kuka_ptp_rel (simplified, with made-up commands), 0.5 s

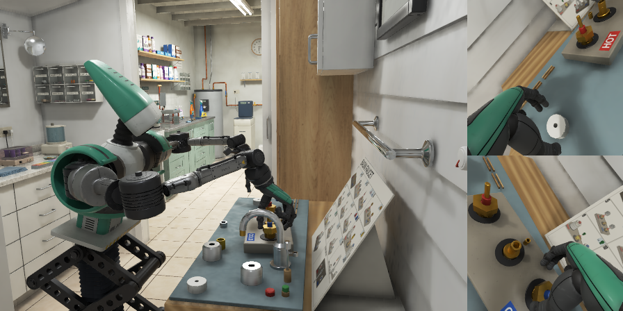R joints 106 37 -84 92 78 -71 27, 605 -76 71, -12 -8 -99, 86 48 -14, 60, tips 12 4 124, 24 79 125, 7 79 125, -10 40 66, -21 39 59. L joints 85 90 -65 121 84 -59 13, 500 322 66, 0 1 -100, -94 34 0, 65, tips 15 -7 124, 24 -87 126, 6 -86 125, -10 -40 66, -21 -39 60. Torso joints 144. Base. Camera 714 -1161 470, -20 96 -17, 98 20 -2

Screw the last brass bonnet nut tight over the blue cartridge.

R: PTP_REL {A1 -1.21, A2 -4.23, A3 1.85, A4 -11.04, A5 3.85, A6 1.14, A7 -13.45}
R: GRIP(48.1)
R: SET_thumb({thumb_x 1.3, thumb_y 8.2, thumb_z -0.1})
L: PTP_REL {A1 0.08, A2 -0.13, A3 0.08, A4 0.19, A5 -0.22, A6 -0.23, A7 0.32}
L: GRIP(65.4)
SET_base({forward -0.1, left 0.3, turn_left 0.05})
